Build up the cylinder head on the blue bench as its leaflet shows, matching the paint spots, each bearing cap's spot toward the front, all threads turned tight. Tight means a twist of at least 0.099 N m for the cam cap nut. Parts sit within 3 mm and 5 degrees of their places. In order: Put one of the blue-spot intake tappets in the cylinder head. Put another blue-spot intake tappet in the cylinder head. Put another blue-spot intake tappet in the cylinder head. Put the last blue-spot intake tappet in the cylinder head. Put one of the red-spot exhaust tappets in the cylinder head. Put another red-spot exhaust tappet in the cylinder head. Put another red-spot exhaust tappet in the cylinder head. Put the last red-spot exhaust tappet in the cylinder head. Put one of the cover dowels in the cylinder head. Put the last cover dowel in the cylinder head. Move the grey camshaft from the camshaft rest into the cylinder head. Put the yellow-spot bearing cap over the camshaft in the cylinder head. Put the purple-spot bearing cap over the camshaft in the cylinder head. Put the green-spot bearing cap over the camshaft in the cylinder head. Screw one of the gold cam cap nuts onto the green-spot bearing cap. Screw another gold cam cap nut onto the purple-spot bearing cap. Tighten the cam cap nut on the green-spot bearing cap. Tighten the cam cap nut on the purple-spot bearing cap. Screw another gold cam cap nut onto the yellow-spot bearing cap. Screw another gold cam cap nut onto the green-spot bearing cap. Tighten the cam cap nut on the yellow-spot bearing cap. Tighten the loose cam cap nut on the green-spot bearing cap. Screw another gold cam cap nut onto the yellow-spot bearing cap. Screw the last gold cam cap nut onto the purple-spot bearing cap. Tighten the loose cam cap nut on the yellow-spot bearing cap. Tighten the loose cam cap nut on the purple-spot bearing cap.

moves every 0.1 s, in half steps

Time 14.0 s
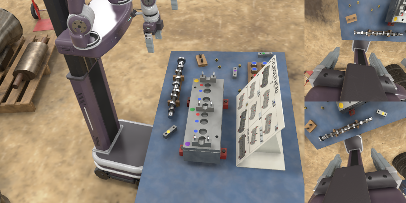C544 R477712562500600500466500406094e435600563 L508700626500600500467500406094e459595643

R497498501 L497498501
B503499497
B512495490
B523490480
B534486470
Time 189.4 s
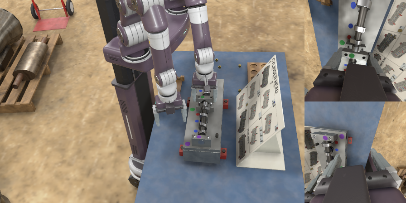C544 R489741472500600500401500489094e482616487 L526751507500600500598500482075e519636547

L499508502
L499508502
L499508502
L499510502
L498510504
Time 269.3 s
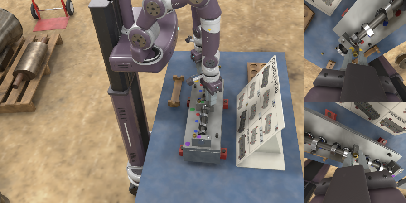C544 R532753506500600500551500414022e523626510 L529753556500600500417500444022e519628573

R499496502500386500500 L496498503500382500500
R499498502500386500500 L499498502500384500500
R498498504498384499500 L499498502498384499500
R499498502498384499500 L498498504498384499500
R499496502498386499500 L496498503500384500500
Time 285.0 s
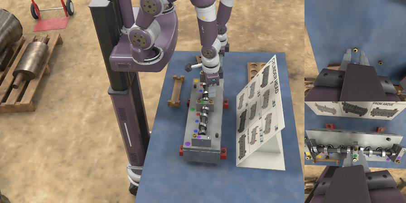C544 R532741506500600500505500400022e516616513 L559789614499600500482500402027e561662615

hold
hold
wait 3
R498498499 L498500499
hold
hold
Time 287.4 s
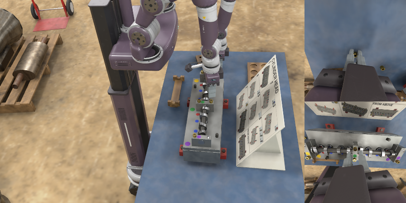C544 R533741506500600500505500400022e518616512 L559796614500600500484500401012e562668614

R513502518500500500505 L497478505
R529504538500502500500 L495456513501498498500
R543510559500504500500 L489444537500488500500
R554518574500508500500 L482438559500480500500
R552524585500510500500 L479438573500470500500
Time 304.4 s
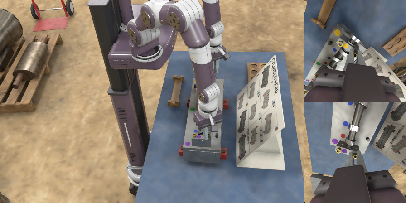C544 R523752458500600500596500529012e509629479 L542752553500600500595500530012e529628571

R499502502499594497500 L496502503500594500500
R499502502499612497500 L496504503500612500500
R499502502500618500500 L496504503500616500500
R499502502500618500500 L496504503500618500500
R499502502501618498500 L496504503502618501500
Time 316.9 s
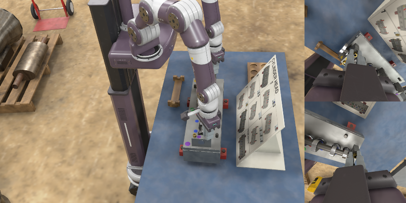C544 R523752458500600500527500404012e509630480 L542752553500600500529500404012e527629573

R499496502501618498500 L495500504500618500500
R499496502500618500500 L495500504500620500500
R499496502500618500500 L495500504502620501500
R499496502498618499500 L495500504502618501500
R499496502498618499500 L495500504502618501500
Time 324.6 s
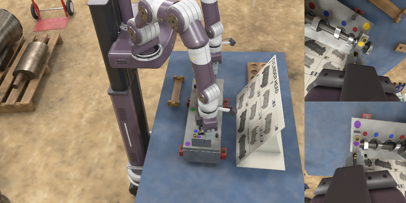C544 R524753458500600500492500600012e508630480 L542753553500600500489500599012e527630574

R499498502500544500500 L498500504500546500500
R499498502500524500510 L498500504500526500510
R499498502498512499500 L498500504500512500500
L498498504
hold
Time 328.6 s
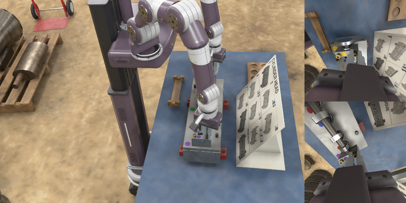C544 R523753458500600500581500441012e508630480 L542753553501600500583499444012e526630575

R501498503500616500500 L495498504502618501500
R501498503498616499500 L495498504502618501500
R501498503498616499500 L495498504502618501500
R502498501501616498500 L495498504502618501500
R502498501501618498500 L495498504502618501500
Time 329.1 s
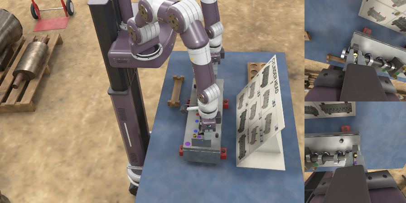C544 R523753458499600500484500401012e509630480 L542753553501600499486499401012e526630575

R502498501499618497500 L495498504502618501500
R502498501498616499500 L495498504502618501500
R502498501498616499500 L495498504502618501500
R502498501499616497500 L495498504502618501500
R500498500499616497500 L495498504503618499500
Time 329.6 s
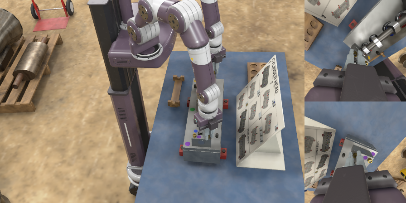C544 R523753459499600500408499461012e509630480 L542753553500600499409500459012e526630575

R500498500499618497500 L495498504503618499500
R500498500498618499500 L495498504502618501500
R500498500498614499500 L495498504502616501500
R500498500498600499500 L495498504500602500500
R500498500498582499500 L495498504500584500500
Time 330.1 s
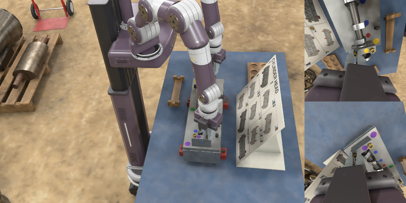C544 R523753459499600501426499567012e509630480 L542753553500600500424500565012e526630574

R500498500498562499500 L495498504500564500500
R500498500498544499500 L495498504500546500500
R500498500498524499500 L495498504500526500500
hold
L497498505502504501500
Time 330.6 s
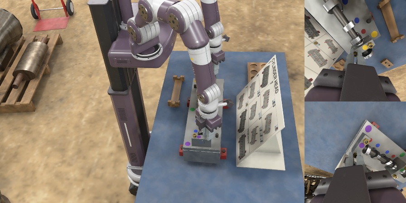C544 R524753459499600500447499585012e509630480 L542753553500600500445501583012e526630574

R500498500498502499500
hold
hold
L495498504500512500500
L495498504500522500500
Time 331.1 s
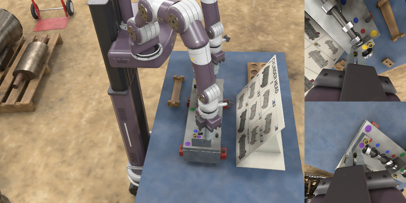C544 R524753459499600500448499585012e509630480 L542753553500600500449500586012e526630574

L497498505500522500500
L497498505500516500500
L497498505500510500500
hold
hold
L498498504500500500500
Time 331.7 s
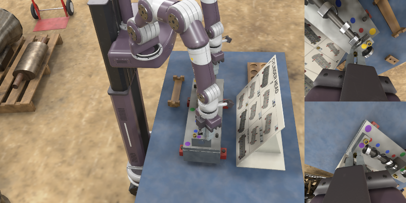C544 R524753459499600500448499585012e509630480 L542753553500600500457501590012e526630574

hold
hold
hold
L499498502500500500500
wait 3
R499498502501500498510 L499498502500502500510
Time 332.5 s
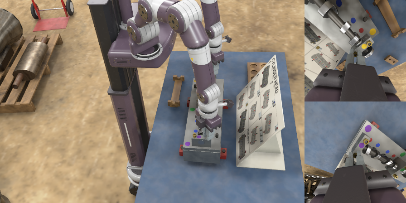C544 R524753459499600500448500585012e509631480 L542753553500600500456500590012e526630574

hold
R499498502498500499500
hold
hold
R496482503 L497484505500504500500
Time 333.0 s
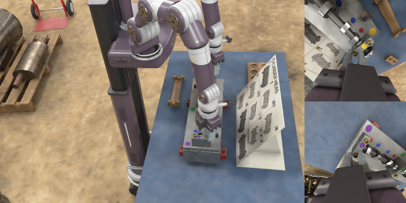C544 R524753458500600500448500585022e508630480 L542753553500600500456500590022e526630574

R496458503500500500528 L496460507500504500528
R480446512500502500500 L494446524500498500500
R456444524500508500500 L489446551500492500500
R431450536500516500500 L487452575500484500500
R411458543502524501500 L486458594500476500500
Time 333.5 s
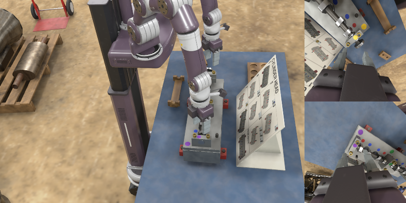C544 R515740462501600499453501588050e500618486 L541741563500600499452501588050e523618584

R409470544502526501500 L484468598502474501500
R415480541502522501500 L485480592502476501500
R433490532502516501500 L488490573502484501500
R454496523501508503500 L491494552502492501500
R472498515501504503500 L496498529
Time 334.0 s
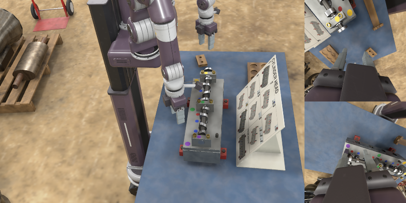C544 R495735472501600500469500595050e488611490 L537735584500600499437501578050e522611597

hold
L500500504
hold
hold
hold
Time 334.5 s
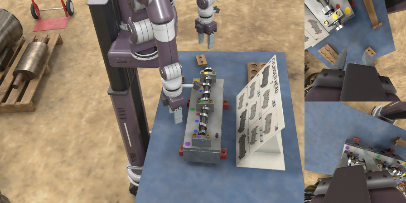C544 R494735472500600500470500595050e487611490 L537735585500600500437500578050e522611598

hold
hold
hold
hold
hold
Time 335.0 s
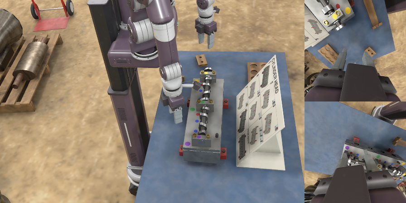C544 R494735472500600500470500595050e487611490 L537735585500600500437500578050e522611598

hold
hold
hold
hold
hold
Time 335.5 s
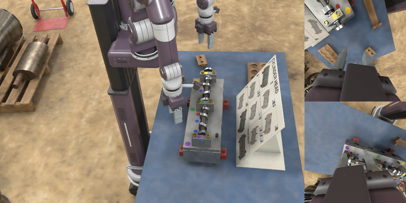C544 R494735472500600500470500595050e487611490 L537735585500600500437500578050e522611598

done
